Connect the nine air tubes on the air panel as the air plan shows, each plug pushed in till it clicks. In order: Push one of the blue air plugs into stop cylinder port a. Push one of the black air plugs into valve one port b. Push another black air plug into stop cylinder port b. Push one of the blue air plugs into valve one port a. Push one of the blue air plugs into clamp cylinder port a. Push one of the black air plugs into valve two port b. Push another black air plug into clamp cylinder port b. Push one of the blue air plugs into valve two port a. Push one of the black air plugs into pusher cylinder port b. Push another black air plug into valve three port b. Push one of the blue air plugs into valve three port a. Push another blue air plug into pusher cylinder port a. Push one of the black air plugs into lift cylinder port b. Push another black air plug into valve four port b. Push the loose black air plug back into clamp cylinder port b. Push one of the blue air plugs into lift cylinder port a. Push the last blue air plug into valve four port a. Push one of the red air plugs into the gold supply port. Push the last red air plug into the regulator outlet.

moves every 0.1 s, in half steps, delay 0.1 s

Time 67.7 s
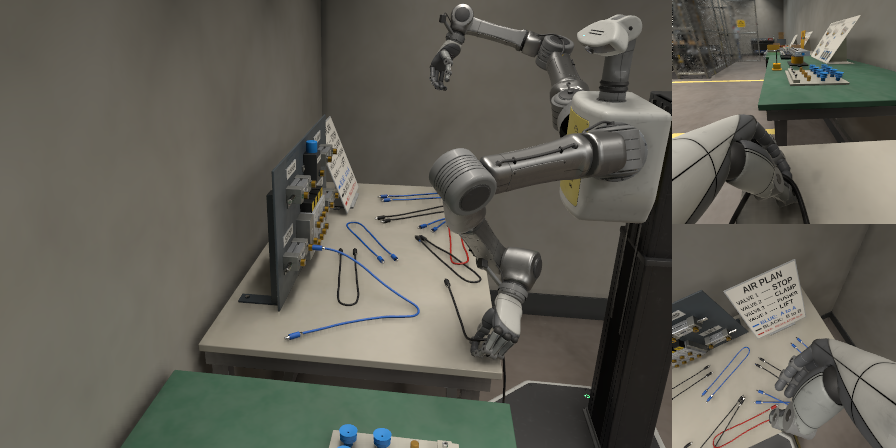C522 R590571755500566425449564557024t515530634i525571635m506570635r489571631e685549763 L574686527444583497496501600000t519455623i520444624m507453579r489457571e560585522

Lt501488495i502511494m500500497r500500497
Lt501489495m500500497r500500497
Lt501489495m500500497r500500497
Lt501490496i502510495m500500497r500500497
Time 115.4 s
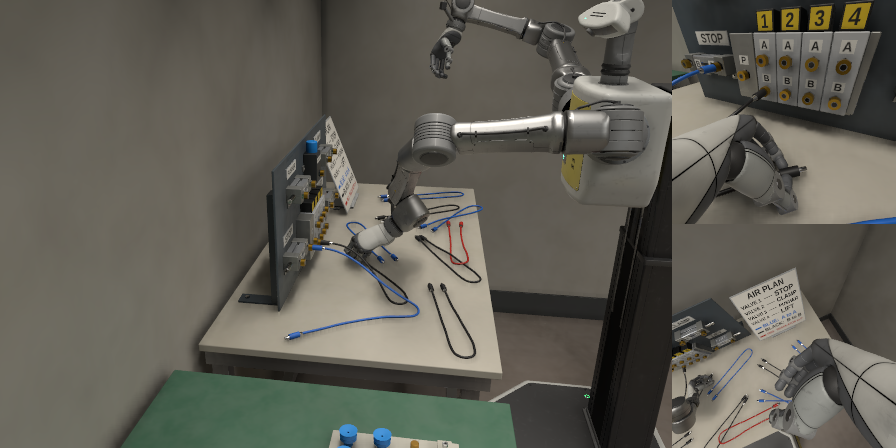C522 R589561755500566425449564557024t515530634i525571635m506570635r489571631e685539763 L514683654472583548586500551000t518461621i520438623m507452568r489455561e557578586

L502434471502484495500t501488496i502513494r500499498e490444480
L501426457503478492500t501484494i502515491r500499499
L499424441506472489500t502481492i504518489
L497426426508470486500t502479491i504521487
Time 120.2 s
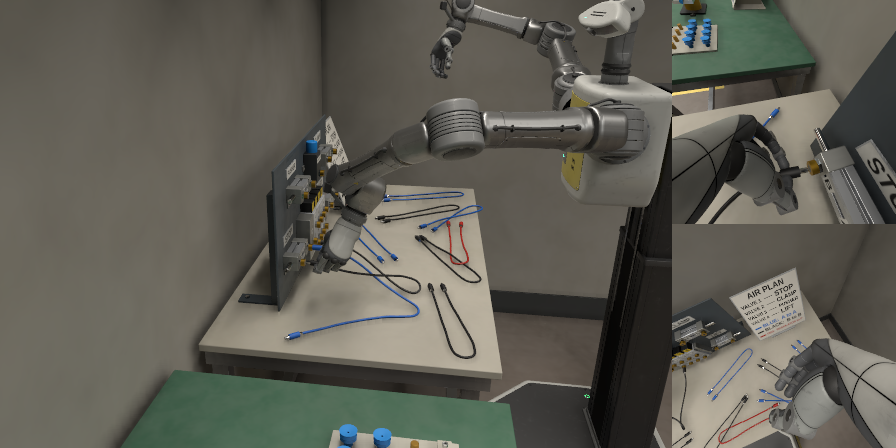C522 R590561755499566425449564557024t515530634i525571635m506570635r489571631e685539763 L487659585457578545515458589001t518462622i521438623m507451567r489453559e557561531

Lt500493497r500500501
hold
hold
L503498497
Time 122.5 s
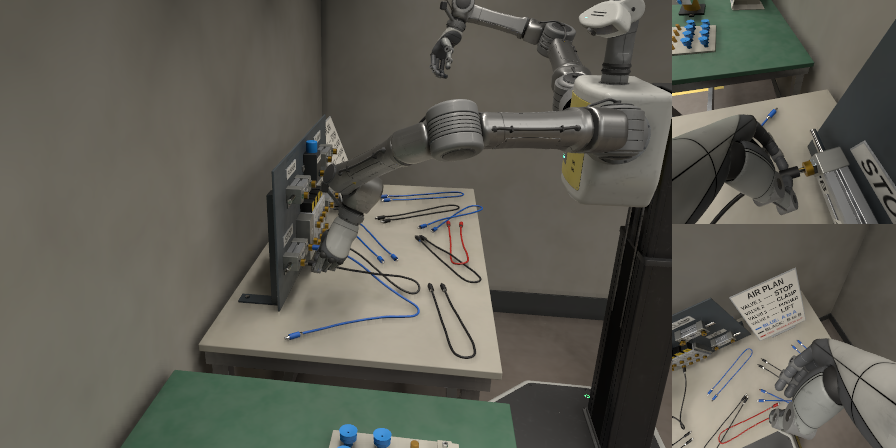C522 R590561755500566425449564557024t515530634i525571635m506570635r489571631e685539763 L486659586457578545515458589000t518461622i520439623m507451568r489454560e557562532

L492496501t503473486
L489496500t503473486
L487494501t503473486
L484494502t503473486
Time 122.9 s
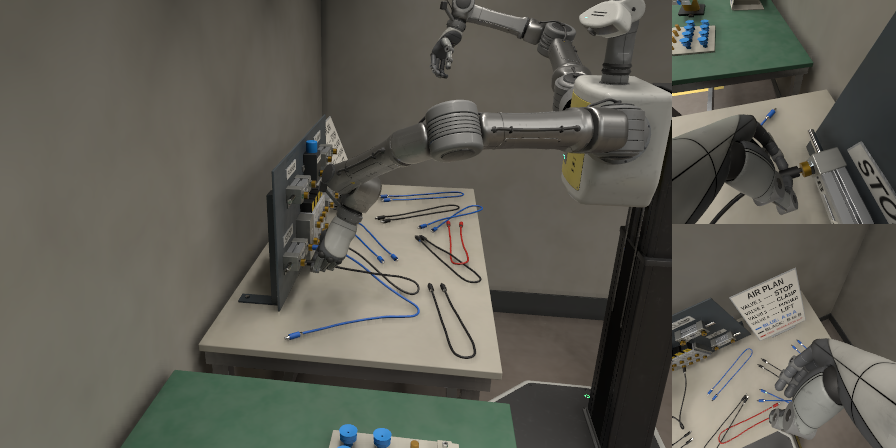C522 R590561755499566425449564557024t515530634i525571635m506570635r489571631e685539763 L484659586457579544515458589000t518461622i520439623m507451568r489454560e556563532

L483494500t503473486
L483496500t503473486
Lt503473486
L491494499t503473487i505525483
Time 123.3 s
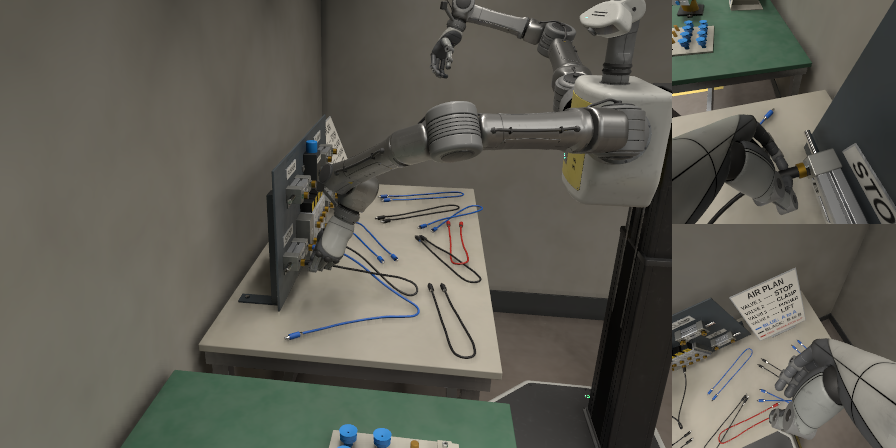C522 R590561755499566425449564557024t515530634i525571635m506570635r489571631e685539763 L483659586457579544515458589000t518461622i519439623m507451568r489454560e556563533

Lt503473487
Lt503473487
Lt502478490i504521487
L497496497t501491497i502509496
L500496496t500501500i500500501
L502496495i500499500
Lt500501500
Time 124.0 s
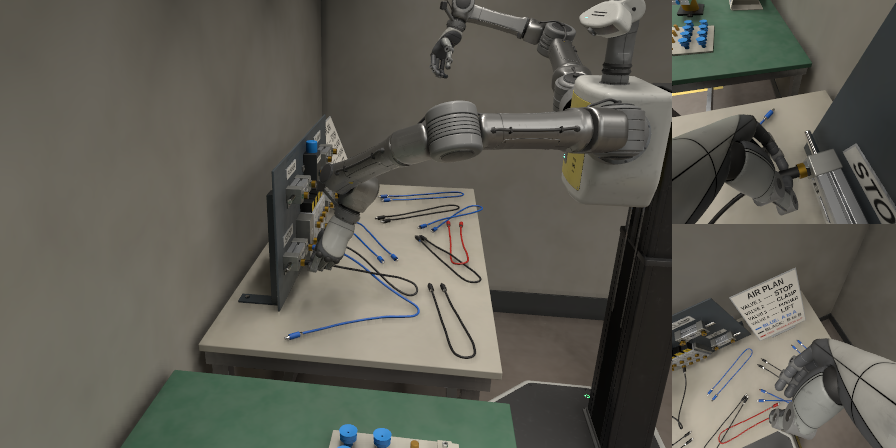C522 R590561755500566425449564557024t515530634i525571635m506570635r489571631e685539763 L483659586457578545515458589002t517463622i520438624m507451568r489454560e556563532

L505494496i500499499
L510490492t500502500i500497500
L517484483500498500500t499506500i499492500m500501503r500501503
L522478474498496501500t499505500m500501506r500501506
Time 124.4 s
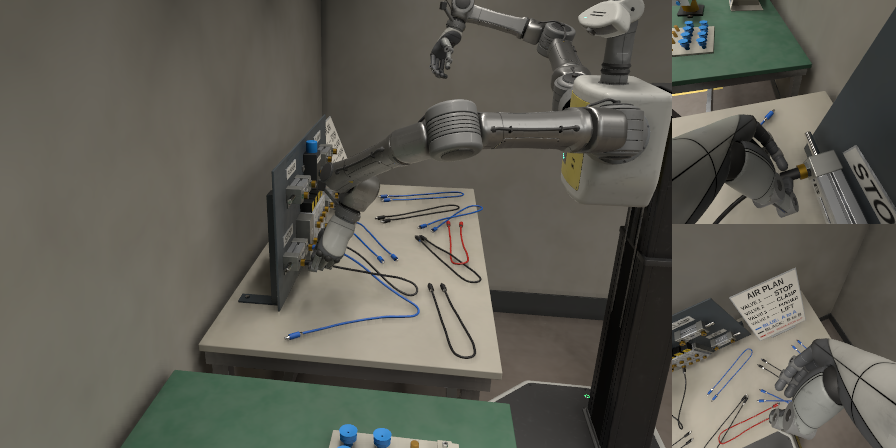C522 R590561755499566425449564557024t515530634i525571635m506570635r489571631e685539763 L485657584456578544515458589006t517465622i519435623m507451568r489454561e557561530

L525474458494488502500i499495500m500500506r500501506e509472484
L525474443492480501500m499500507r500501506e509468486
L520484430488470502500m499501506r500501505
L510498419482462503500r500501504
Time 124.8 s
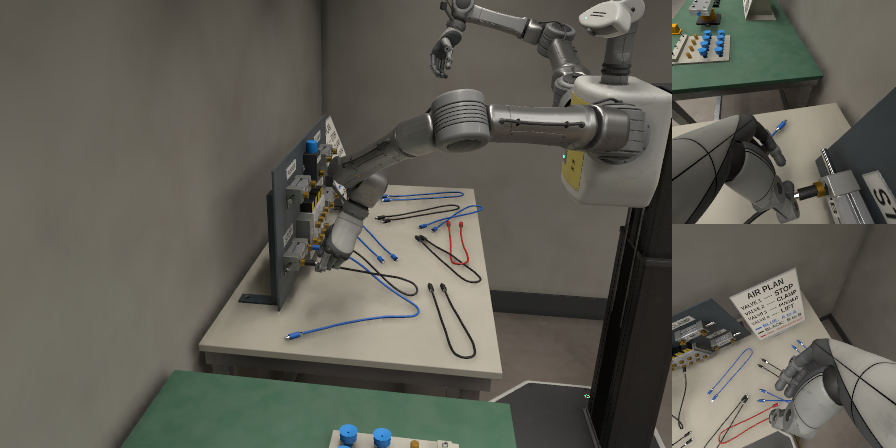C522 R590561755499566425449564557024t515530634i525571635m506570635r489571631e685539763 L489653575451579536506462592012t517469622i518430623m507452576r489455568e559555526

L494518419479456502500m500501503
L482538421478452500500
L476556432478452500500
L476566443478456500500r500500501
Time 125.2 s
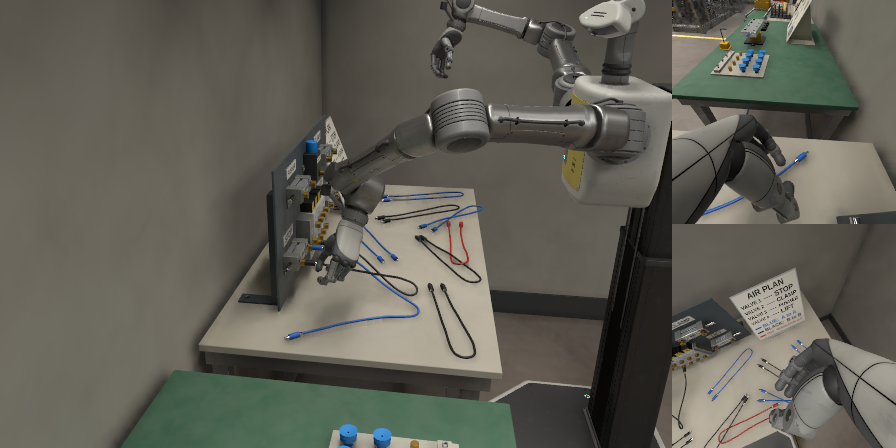C522 R590561755499566425449564557024t515530634i525571635m506570635r489571631e685539763 L486658558443582508477475594011t516469622i518429623m507453580r489456571e556562533

L480564459483464500500
L485556472487474501500
L492542484492484501500
L498528490496492500500
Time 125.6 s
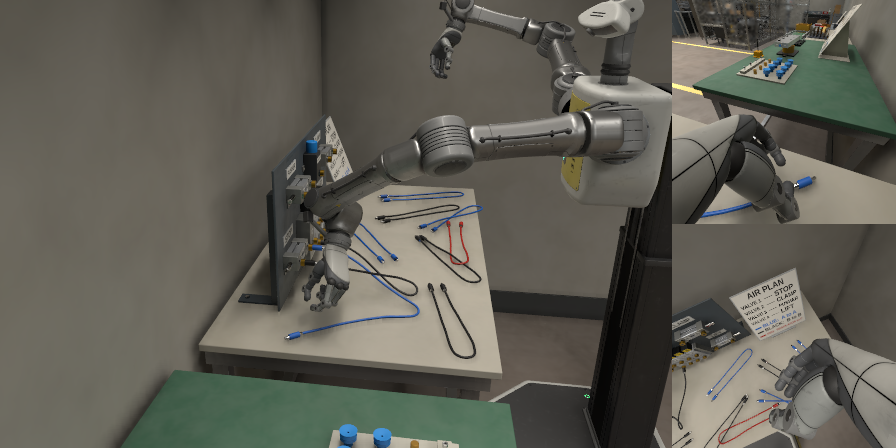C522 R589561755500566425449564557024t515530634i525571635m506570635r489571631e685539763 L482670549445582486455485588011t516469622i518429623m507453580r489456571e554576543

L500514496
hold
hold
hold
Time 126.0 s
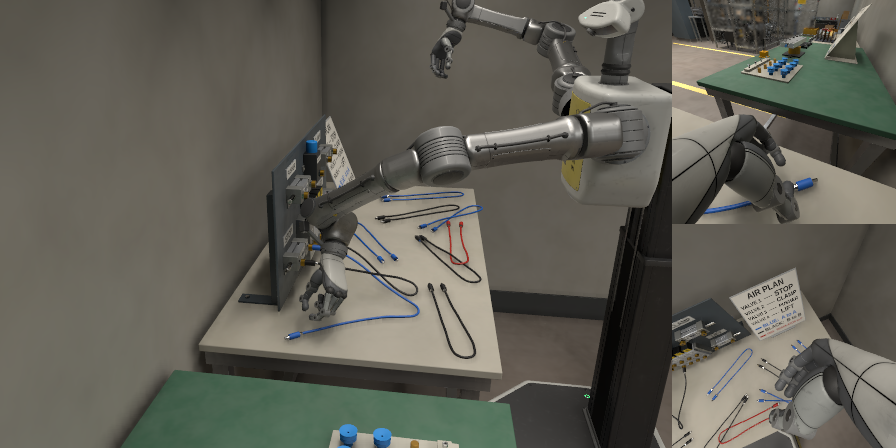C522 R590561755499566425449564557024t515530634i525571635m506570635r489571631e685539763 L482673549445582484453486587011t516469622i518429623m507453580r489456571e554578544

hold
L493510494500498500500
L483522489
L475534486
L473538485501498502500
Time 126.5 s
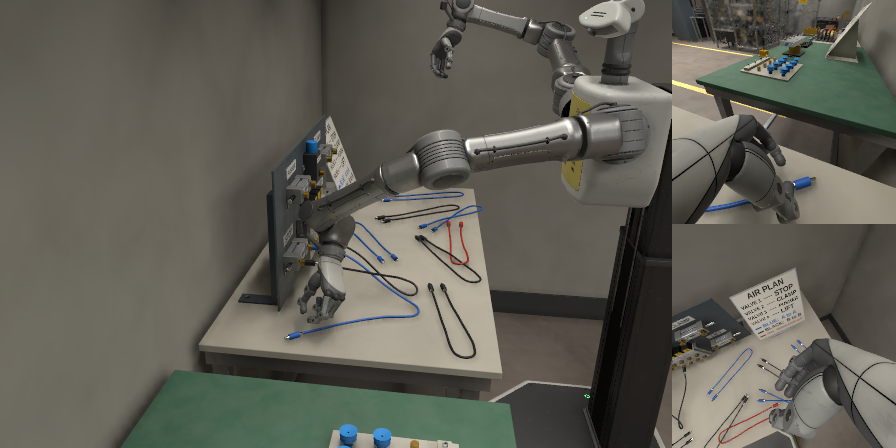C522 R590561755499566425449564557024t515530634i525571635m506570635r489571631e685539763 L479676548446582483453486587011t516469622i518429623m507453580r489456571e554584547

L480534486
L487528490
L495522493
L500520496
